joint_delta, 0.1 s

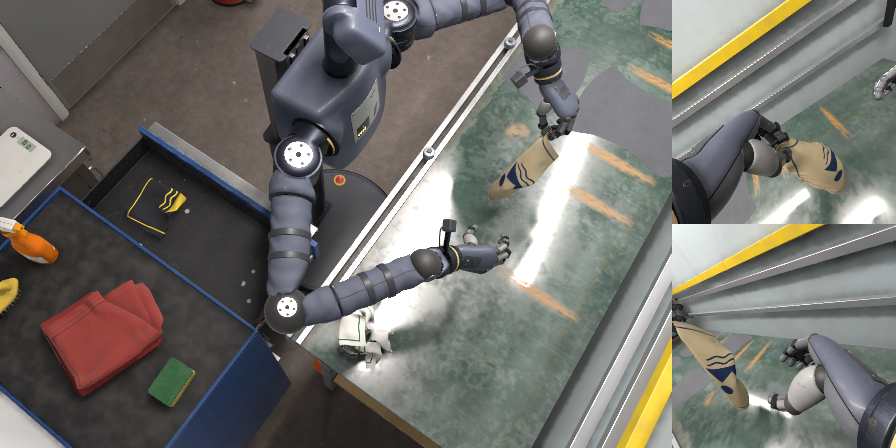R joints 81 65 -88 119 79 -22 70, 513 -95 273, -6 82 -57, 99 11 4, 52, tips 15 14 124, 21 80 125, 4 80 125, -13 81 122, -28 83 110. L joints 92 53 -64 117 76 -83 56, 515 159 375, 2 -18 -98, -98 16 -5, 0, tips 16 -46 121, 22 -58 125, 4 -56 124, -12 -53 122, -27 -55 109. Torso joints 712. Base. Camera 485 -710 1581, -21 32 -92, 86 52 -2

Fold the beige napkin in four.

R517485487468617508385499t500500500i500500500m500499500r500499500l500500500 L490506515477545528406500t501490495i499511496m501502499r500500500l500500500 T498 B500500500
